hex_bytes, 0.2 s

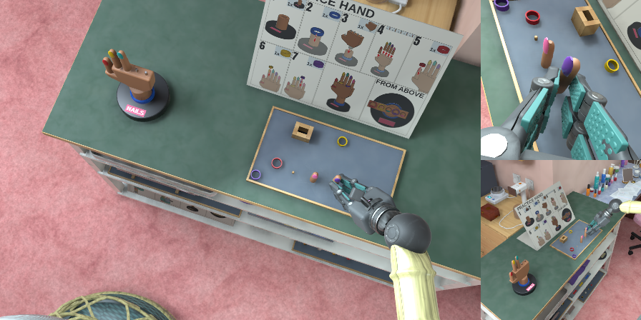R 234 1278 287, -39 73 56, 81 -2 59, 15. Camera 1343, 0 96 27, 100 0 0

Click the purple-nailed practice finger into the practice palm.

9B979F771800800800F10
